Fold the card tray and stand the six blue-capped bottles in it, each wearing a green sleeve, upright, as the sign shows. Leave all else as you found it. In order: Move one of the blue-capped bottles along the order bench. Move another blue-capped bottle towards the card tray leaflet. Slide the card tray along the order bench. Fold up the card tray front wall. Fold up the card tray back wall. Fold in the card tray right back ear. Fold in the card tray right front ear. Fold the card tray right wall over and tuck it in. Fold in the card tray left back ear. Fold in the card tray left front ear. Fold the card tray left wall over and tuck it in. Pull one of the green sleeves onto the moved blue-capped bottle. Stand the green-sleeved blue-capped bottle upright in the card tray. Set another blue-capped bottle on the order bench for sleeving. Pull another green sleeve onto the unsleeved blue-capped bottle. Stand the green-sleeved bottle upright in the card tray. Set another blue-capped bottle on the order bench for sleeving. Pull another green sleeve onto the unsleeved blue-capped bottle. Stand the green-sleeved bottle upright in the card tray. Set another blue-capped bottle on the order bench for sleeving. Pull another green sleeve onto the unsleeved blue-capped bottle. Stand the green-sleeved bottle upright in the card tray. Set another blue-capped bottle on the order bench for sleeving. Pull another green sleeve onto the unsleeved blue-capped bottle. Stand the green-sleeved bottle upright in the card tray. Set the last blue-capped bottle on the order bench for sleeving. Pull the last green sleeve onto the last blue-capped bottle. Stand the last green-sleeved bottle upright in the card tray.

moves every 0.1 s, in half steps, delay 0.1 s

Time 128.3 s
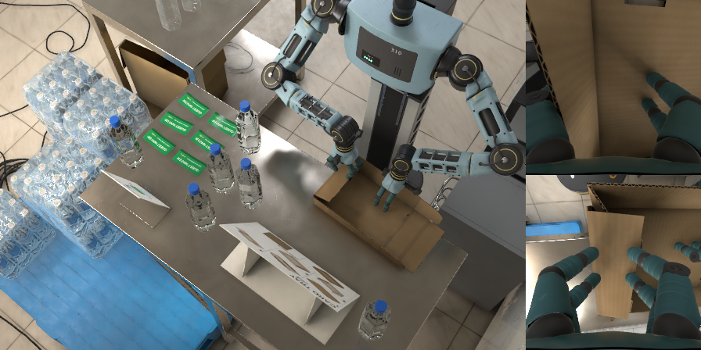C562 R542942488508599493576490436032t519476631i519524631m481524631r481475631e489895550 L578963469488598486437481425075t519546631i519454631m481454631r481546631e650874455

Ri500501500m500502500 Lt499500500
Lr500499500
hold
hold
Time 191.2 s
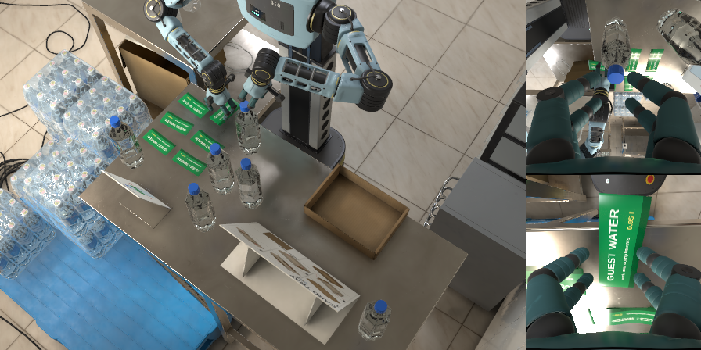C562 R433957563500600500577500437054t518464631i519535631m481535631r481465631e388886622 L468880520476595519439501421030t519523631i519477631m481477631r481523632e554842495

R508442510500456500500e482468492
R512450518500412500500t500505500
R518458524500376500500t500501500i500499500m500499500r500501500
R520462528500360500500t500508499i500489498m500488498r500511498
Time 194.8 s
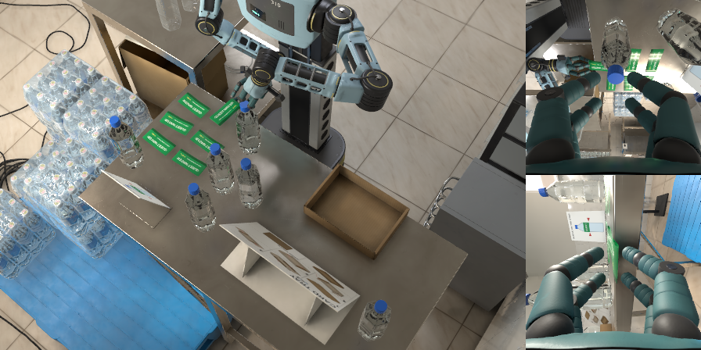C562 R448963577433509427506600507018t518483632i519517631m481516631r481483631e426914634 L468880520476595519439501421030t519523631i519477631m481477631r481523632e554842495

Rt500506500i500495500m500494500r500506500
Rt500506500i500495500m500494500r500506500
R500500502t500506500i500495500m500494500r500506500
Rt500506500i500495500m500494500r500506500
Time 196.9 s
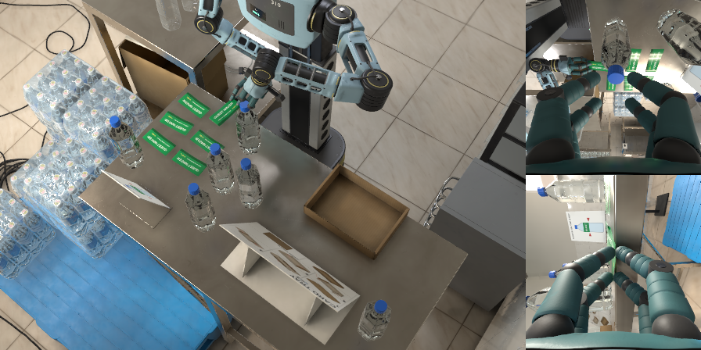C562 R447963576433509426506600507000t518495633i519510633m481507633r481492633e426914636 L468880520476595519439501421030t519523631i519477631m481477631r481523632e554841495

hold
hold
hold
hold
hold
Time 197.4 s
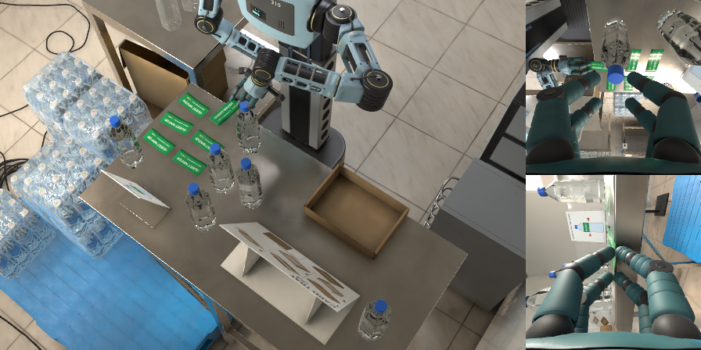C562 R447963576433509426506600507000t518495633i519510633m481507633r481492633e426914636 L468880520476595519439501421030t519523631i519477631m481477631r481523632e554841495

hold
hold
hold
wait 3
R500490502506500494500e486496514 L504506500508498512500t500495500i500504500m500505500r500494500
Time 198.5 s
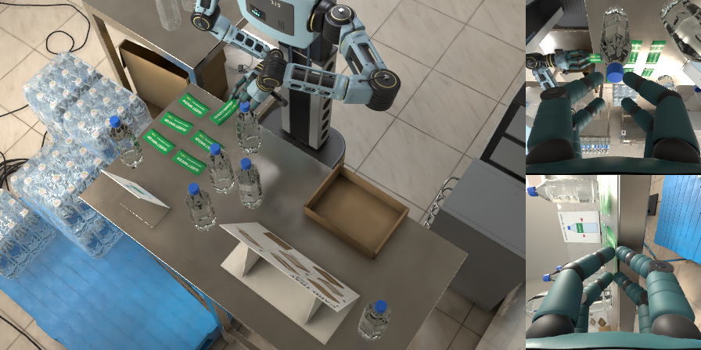C562 R447960576434521428514598516000t518495633i519510633m481507633r481492633e421912641 L469882520463589528439500421018t519516631i519482631m481482631r481517632e564845498

R488448492538500464500 L510522494528500538500t500494500i500504500m500505500r500494500
R486440488544500460500 L508522494528500538500t500494500i500504500m500505500r500494500
R482436484546500456500 L508522494528498538500t500494500i500504500m500505500r500494500
R480434478548498454500 L510522494530498536500t500494500i500504500m500505500r500494500
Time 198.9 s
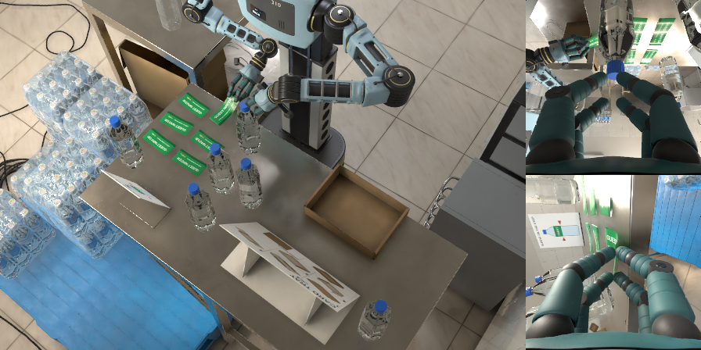C562 R446954575440546435530589534000t518495633i519510633m481507633r481493633e415909645 L469885519449576540439500421008t519510631i519486631m481487631r481511632e572848502

R476434474548500452500 L510522492530498536500t500495500i500504500m500505500r500494500
R472432468548498452500 L510520492528498536500i500504500m500505500
R470434466548498452500 L508522492528498538500i500504500m500505500
R470440466548498454500 L508522492528498538500i500505500r500498499
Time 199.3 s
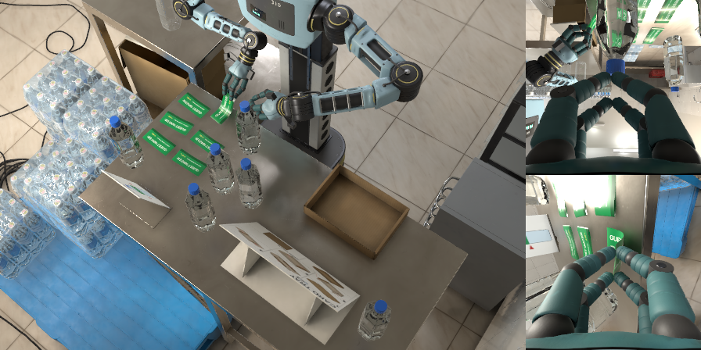C562 R442945571455575451550566555000t518496633i519510633m481508633r481493633e408905646 L471888518436558550439500421000t519505632i519490631m481492632r481506632e579850507

R470448468546498458500e470486446 L508522492528498536500i500505500
R472454468544500460500e474488440 L506516494520498526500t500497498i500504498m500506497r500494497
R470458468542500460500 Li500503498m500505497r500494497
R470460470540500462500 Li500503498m500505498
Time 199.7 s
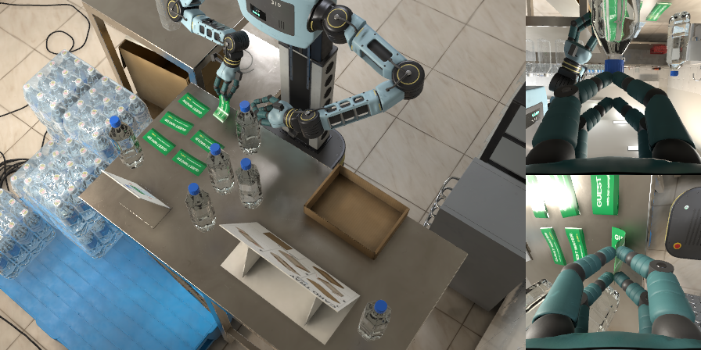C562 R437937565476594475563535570000t518496633i519511633m481508633r481493633e402902636 L472891516426538556440500420000t519505631i519492631m481493632r481506632e582852510

R472460472538500464500e482486438 Lt500496499i500505498m500507498r500493497
R474460474536500466500e476478436 Lt500496499m500507497
R476462476532500470500e472472438 Lm500507497
R482470482524500478500e478476454 Lt500497498i500504498m500506497r500494497
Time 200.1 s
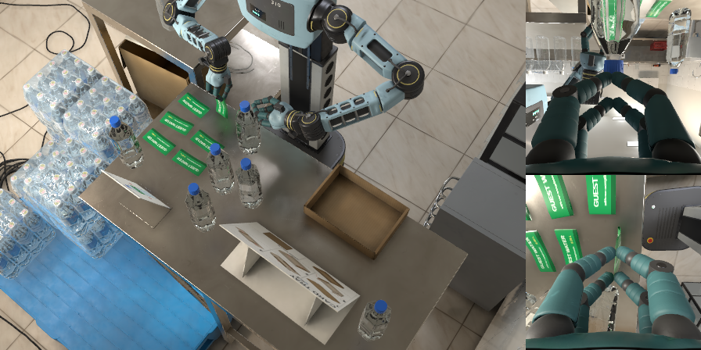C562 R434932562492599492567511574000t518496633i519511633m481508633r481493633e400901629 L472892516426537556440500420000t519504631i519491631m481494632r481506632e582852510

Lm500505498r500495498
hold
Li500505498m500506497r500494497
Lm500505497
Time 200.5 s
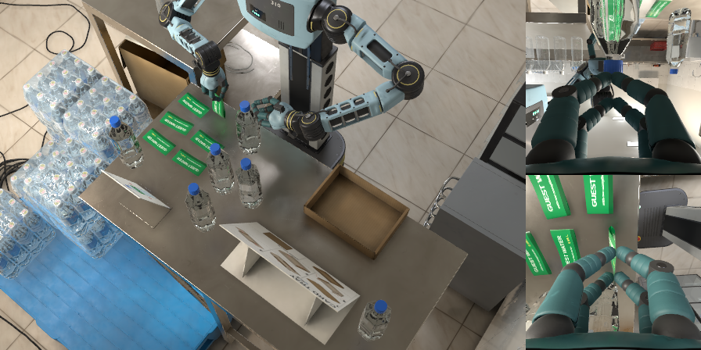C562 R432929560500600500567500574000t518496633i519511633m481508633r481493633e398898624 L472892516426537556440500420000t519504631i519491631m481494632r481506632e582852510

hold
hold
hold
Li500504498r500495498
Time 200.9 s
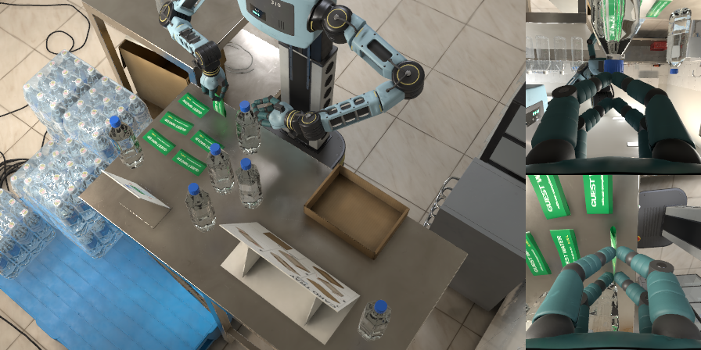C562 R432929560500600500567500574000t518496633i519511633m481508633r481493633e398898624 L472892516426537556440500420000t519504631i519491631m481493631r481505631e582852510

R500494502500506498500 Lt500498499m500505498
R500468502498534498500e482482486
R500438502498568500500e466460472
R500412502500594500500e452440460
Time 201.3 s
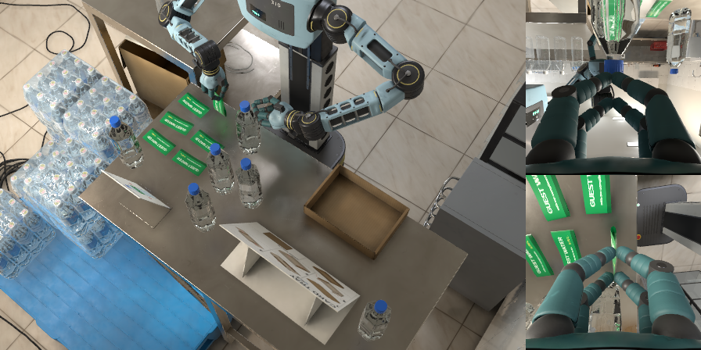C562 R432927560500600500573500568000t518496633i519511633m481508633r481493633e397897623 L472892516426537556440500420000t519504631i519492631m481493631r481506631e582852510

R500400504500608500500e448424454 Lr500496498
R500396504502612500500e448414452 Lm500504498
R500394504502614500500e448402452
R500394504502614498500e450390458
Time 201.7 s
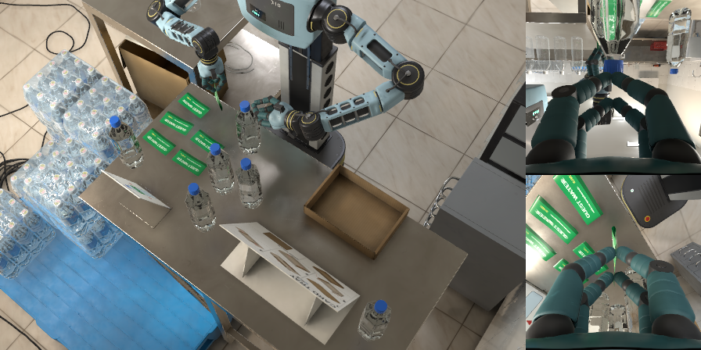C562 R432910559499600499599501512000t518496633i519511633m481508633r481493633e388883615 L472892516426537556440500420000t519504631i519492631m481493631r481506631e582852510

R498394502500616498500e452380466
R500396496500616498500e458370470
R500398490500616498500e470360470
R502400484502616498500e476352478
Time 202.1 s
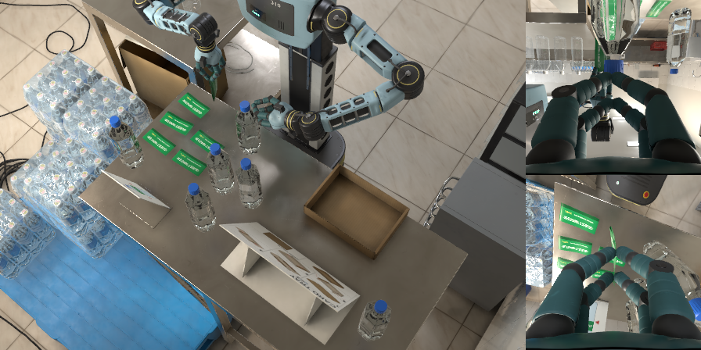C562 R432896559499600499592500460000t518496633i519511633m481508633r481493633e383870611 L472892516426537556440500420000t519504631i519492631m481493631r481506631e582852510

R502400482502616498500e486346486 Lt500498499e496502498
R502400480500616498500e498352492
R502400480500616498500e506372496 Lm500504498
R502400478498616498500e516380498 Li500503499
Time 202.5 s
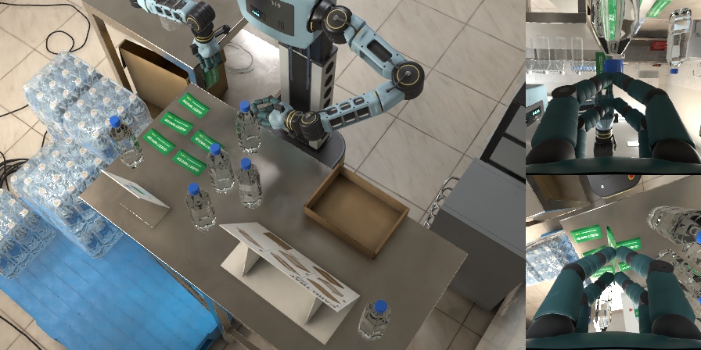C562 R433879555499600500545501411000t518496633i519511633m481508633r481493633e380842607 L472892516426537556440500420000t519505631i519492630m481493631r481506631e582852510

R504402476500616498500e522400492 Lr500497498
R516406460498614496500
R532410442498614492500
R546416428496614490500
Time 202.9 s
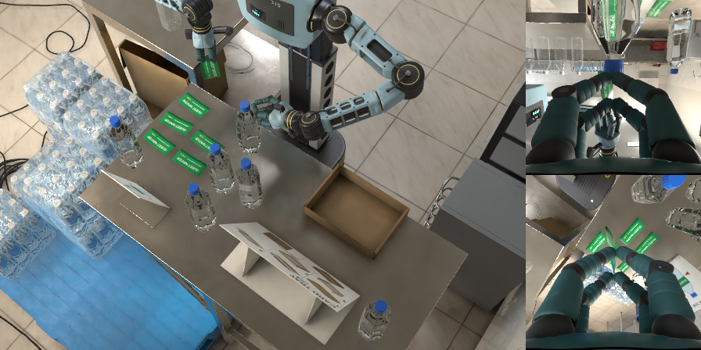C562 R434866551501600500493500400000t518496633i519511633m481508633r481493633e383830606 L472892516426537556440500420000t519505631i519491631m481493631r481506631e582852510

R554422420494608488500 Lm500503498
R568440422492580488500
R580460424490548486500e558468440
R592476426488520486500e560480438
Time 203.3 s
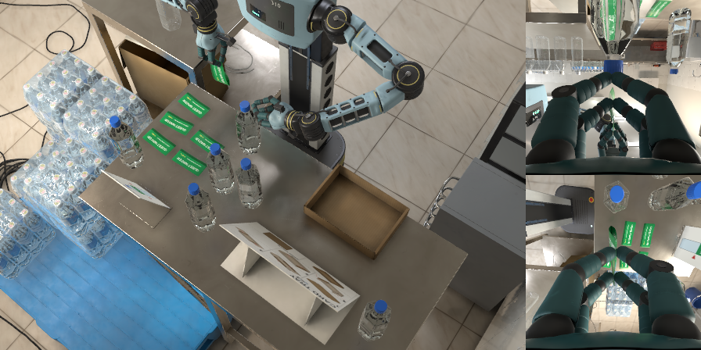C562 R443855538505600497444500417000t518496633i519511633m481508633r481493633e391822597 L472892516426537556440500420000t519505631i519491631m481493630r481506631e582852510

R596484428488506486500e562488438
R598486428488502486500e564494440
R592488432488500486500e564496444
R568492450490498488500
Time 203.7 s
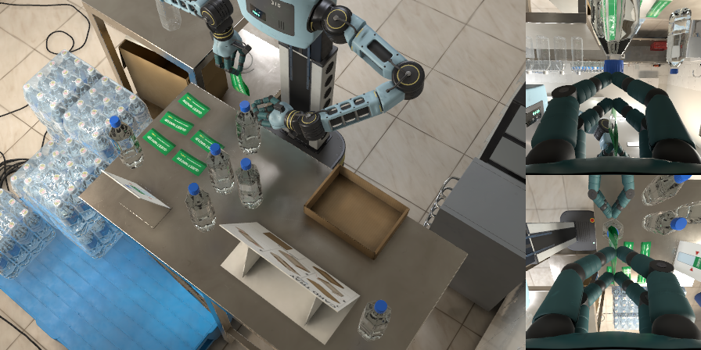C562 R458852527512599491439501421000t518496633i519511633m481508633r481493633e401819588 L472892516426537556440500420000t519505631i519491631m481493630r481506631e582852510

R540496472492498492500
hold
hold
R500500504
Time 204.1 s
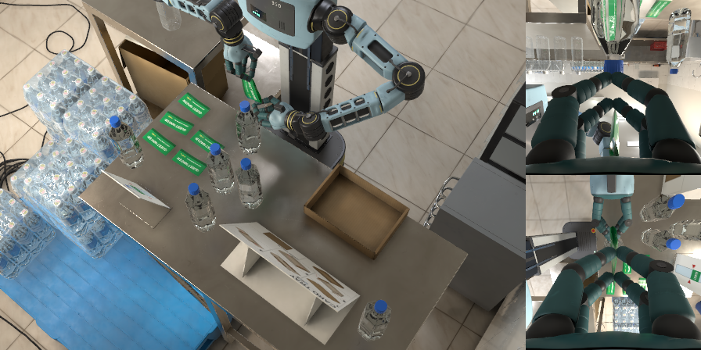C562 R465851521516598488439501421000t518496633i519511633m481508633r481493633e406818583 L472892516426537556440500420000t519505631i519491631m481493630r481506631e582852510

hold
hold
hold
hold
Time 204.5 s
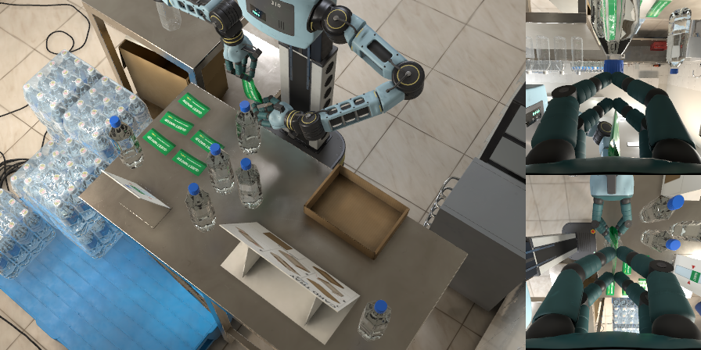C562 R465851521517598488439500421000t518496633i519511633m481508633r481493633e406819583 L472892516426537556440500420000t519505631i519491631m481493630r481506631e582852510

hold
R498498506
hold
hold
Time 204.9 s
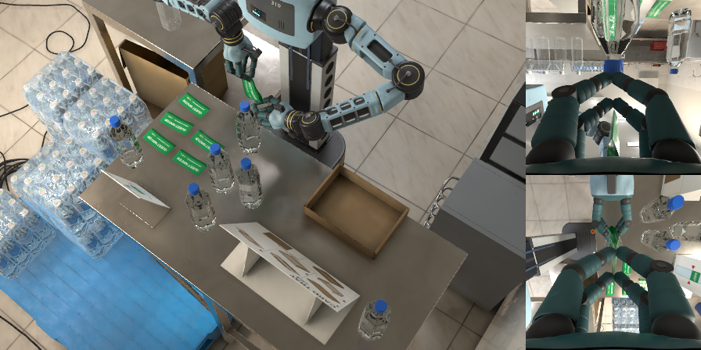C562 R465851521517598488439500421000t518496633i519511633m481508633r481493633e406819583 L472892516426537556440500420000t519505631i519491631m481493630r481506631e582852510

hold
hold
hold
hold
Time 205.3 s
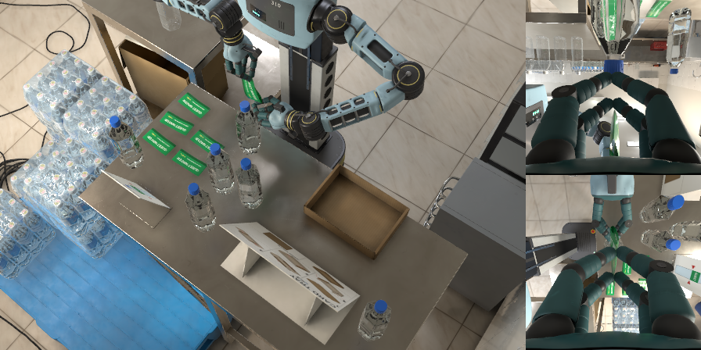C562 R465851521517598488439500421000t518496633i519511633m481508633r481493633e406819583 L472892516426537556440500420000t519505631i519491631m481493630r481506631e582852510

hold
hold
hold
hold
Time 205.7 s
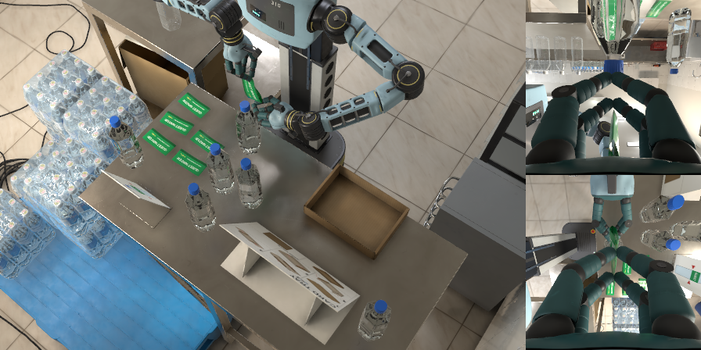C562 R464851521517598488439500421000t518496633i519511633m481508633r481493633e406819583 L472892516426537556440500420000t519505631i519491631m481493630r481506631e582852510

hold
hold
hold
hold
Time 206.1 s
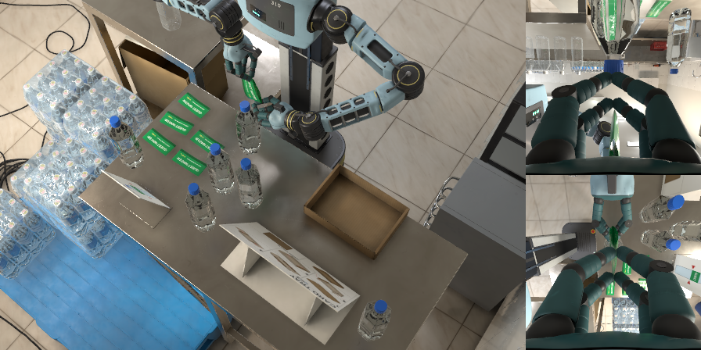C562 R465851521517598488439500421000t518496633i519511633m481508633r481493633e406819583 L472892516426537556440500420000t519505631i519491631m481493630r481506631e582852510

hold
hold
hold
hold
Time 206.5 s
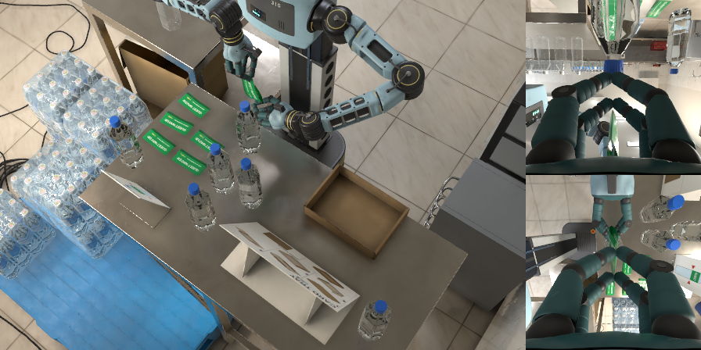C562 R465851521517598488439500421000t518496633i519511633m481508633r481493633e406819583 L472892516426537556440500420000t519505631i519491631m481493630r481506631e582852510

hold
hold
hold
hold
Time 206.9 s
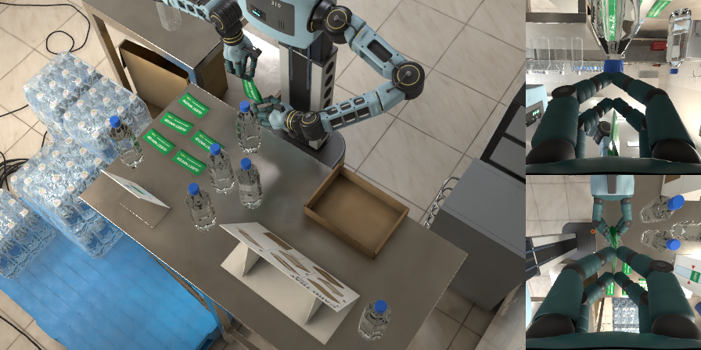C562 R465851521517598488439500421000t518496633i519511633m481508633r481493633e406819583 L472892516426537556440500420000t519505631i519491631m481493630r481506631e582852510

hold
hold
hold
hold
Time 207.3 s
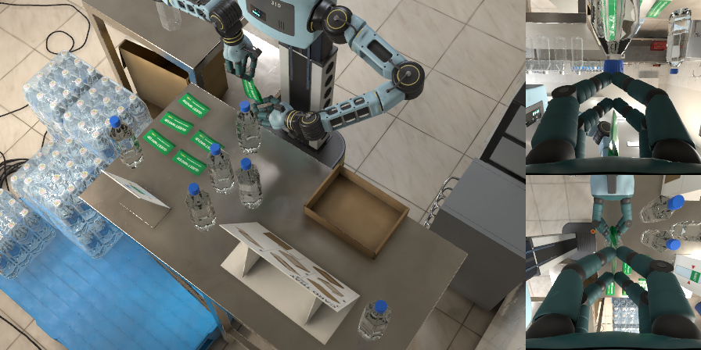C562 R465851521517598488439500421000t518496633i519511633m481508633r481493633e406819583 L472892516426537556440500420000t519505631i519491631m481493630r481506631e582852510

hold
hold
hold
hold
hold
